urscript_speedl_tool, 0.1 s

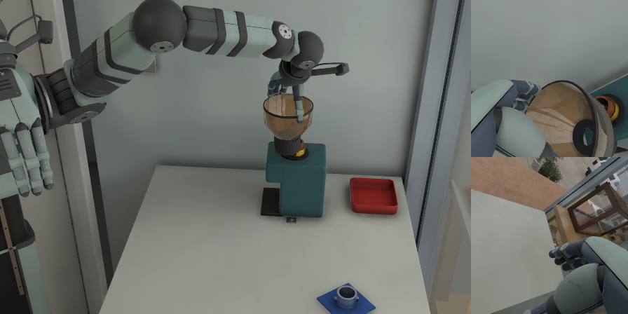R -251 408 644, 0 100 0, 54 0 -84, 81, tips 13 -10 103, 18 89 104, 3 90 105, -11 90 102. L 110 637 1219, 0 100 1, 30 1 -95, 81, tips 13 19 99, 18 -96 100, 3 -95 102, -10 -92 101. Base. Camera 932, 0 53 85, 100 1 0

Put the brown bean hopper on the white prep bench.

speedl(in_tool([0.000, 0.000, 0.000, 0.00, 0.00, 0.00]), a=5) # right
rq_move(0) # right
set_thumb([0.000, 0.000, 0.000]) # right
set_index([0.000, 0.000, 0.000]) # right
set_middle([0.000, 0.000, 0.000]) # right
set_ring([0.000, 0.000, 0.000]) # right
speedl(in_tool([-0.122, 0.202, 0.098, 0.04, 0.03, 1.33]), a=5) # left
rq_move(0) # left
set_thumb([0.000, 0.000, 0.000]) # left
set_index([0.000, 0.000, 0.000]) # left
set_middle([0.000, 0.000, 0.000]) # left
set_ring([0.000, 0.000, 0.000]) # left
set_base([0.000, 0.000, 0.00])
